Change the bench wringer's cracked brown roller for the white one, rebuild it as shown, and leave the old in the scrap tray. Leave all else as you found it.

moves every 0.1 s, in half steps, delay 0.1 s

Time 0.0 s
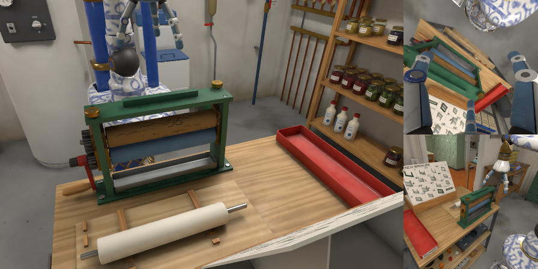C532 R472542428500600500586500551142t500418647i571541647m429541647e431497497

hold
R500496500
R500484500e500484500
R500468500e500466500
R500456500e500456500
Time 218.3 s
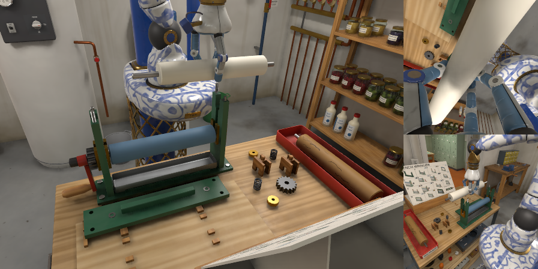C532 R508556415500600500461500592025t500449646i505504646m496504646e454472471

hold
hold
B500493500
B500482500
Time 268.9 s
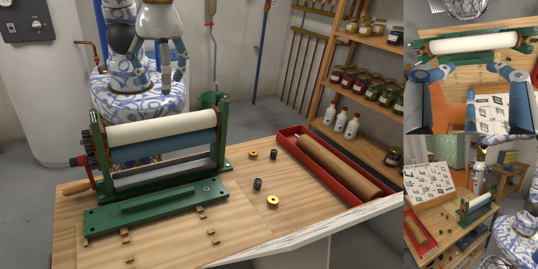C532 R485553386499600500598501482067t500459646i536521647m464521647e443472455

R606510504500458498500
R608510504500458498500
R606510505500458498500
R606512505499458498500e539536442
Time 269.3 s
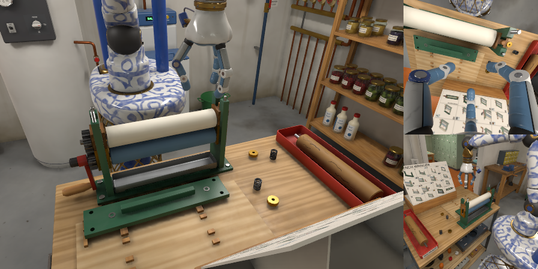C532 R509556388499600500599501514067t500459646i536521647m464521647e449476443

R606516505499456498500e547540444
R602524503500456498500
R596542503500456500500
R586560503498456500500
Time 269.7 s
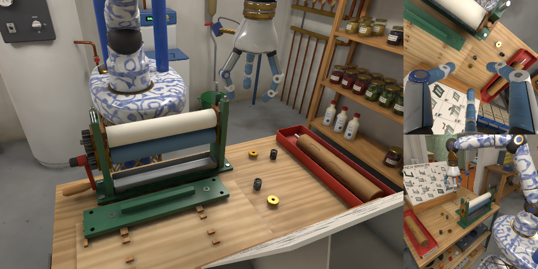C532 R534562389499600501587501549067t500459646i536521647m464521647e464488428

R564578501499456498500
R539592501499456498500
R516602500499462498500
R504606499500472498500
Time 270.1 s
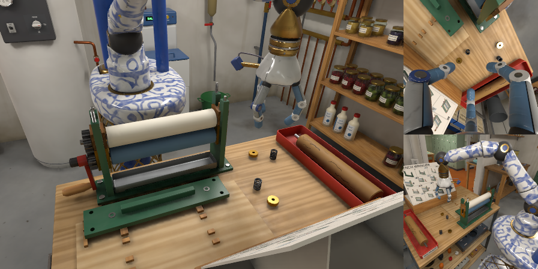C532 R544578390499600500569500572067t500459646i536521647m464521647e471496423

R497608497500486498500
R496608499
R496602499498500500500
R496590499
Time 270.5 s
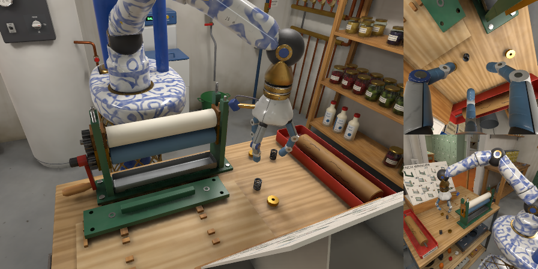C532 R544602390500600501562500578067t500459646i536521647m464521647e475504417

R496562499
R498532500
R498512500
hold
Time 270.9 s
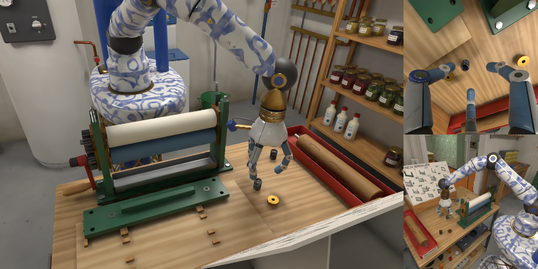C532 R544613390500600500562500578067t500459646i536521647m464521647e477510415

hold
R500498500
Rt500495500i492495500m508495500
Ri491495503m509494503
Ri491495503m509494503
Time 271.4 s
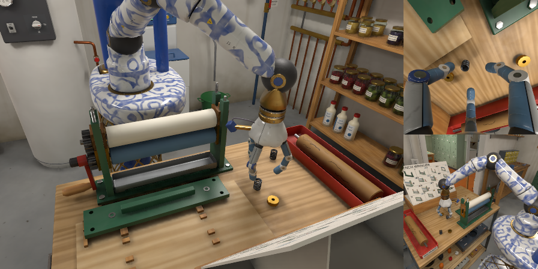C532 R544613390500600500562500578063t500456646i532519647m468519647e477510415

Rt500498500i490494502m510494502
Ri487493500m513493500
Ri486492498m514492498
Ri486492497m513492497
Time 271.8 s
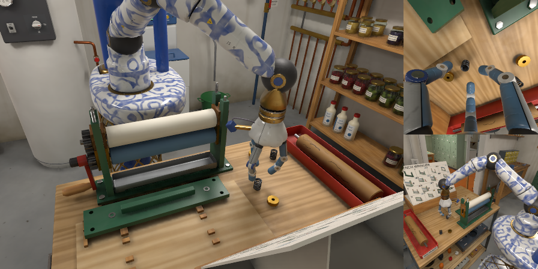C532 R544613390500600500562500578045t500453646i520512649m480511649e477510415

hold
hold
hold
R502510500t500503500i497498500m503499500
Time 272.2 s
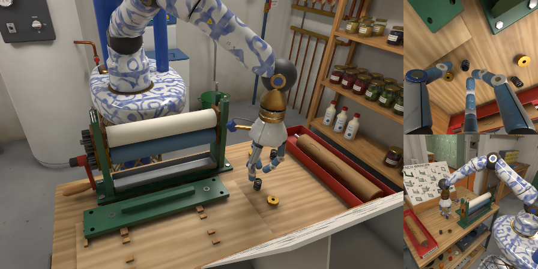C532 R544613390500600500562500578028t500453646i508505647m491505647e477510415

R506522499t500505500i496497500m505498500
R507536498i496497500m505498500
R504542499t500505500m504498499
R500532498t500505500i497499499
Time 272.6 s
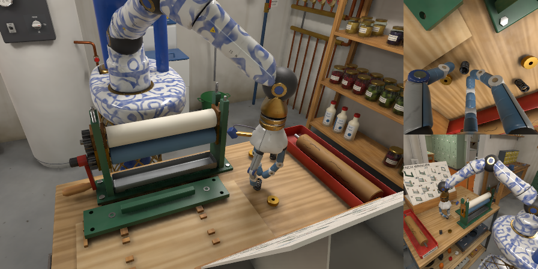C532 R545619389500600500562500578022t500458646i507503648m493503648e479513414

R497514495t500505500m503499499
R497504497t500505500
Rt500505500
R500500500t500505500
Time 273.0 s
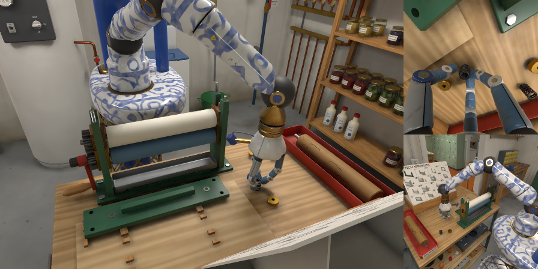C532 R545622389500600500562500578017t500464647i507502648m493503648e480516413

Rt500505500
Rt500505500
Rt500505500
Rt500502499i494498497m506498497
Rt500504498i490495494m510495494
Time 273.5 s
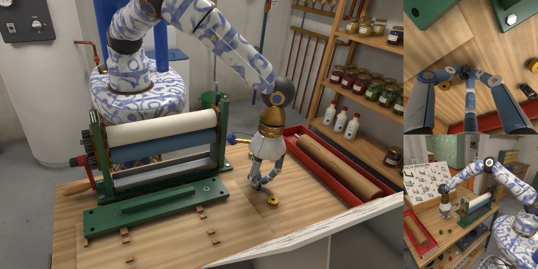C532 R545623389500600500562500578013t500470647i507503648m493503648e480516413

Rt500507497i487493492m513493492
hold
hold
R500490500t500507498i487494492m513494492
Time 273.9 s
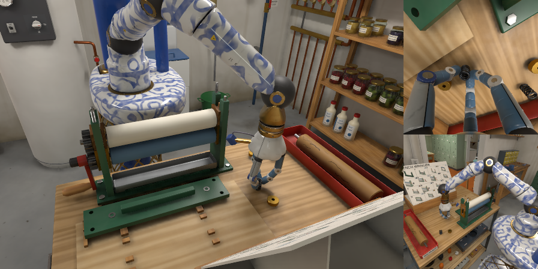C532 R545623389500600500562500578011t500471646i506502647m494502647e480516413

R500478500e490492500
R500452502
R498428500t500508498m514494492
R500406500
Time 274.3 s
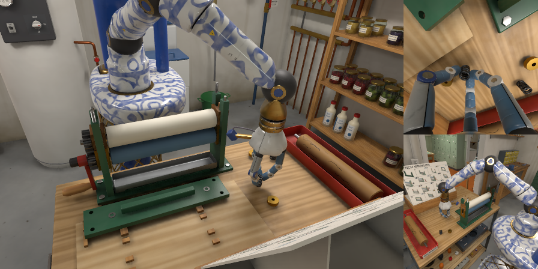C532 R545617389500600500562500578011t500471646i506502647m494502647e478513413

R500396500
R500392500i486494492
R500392500
R500392500502504500500
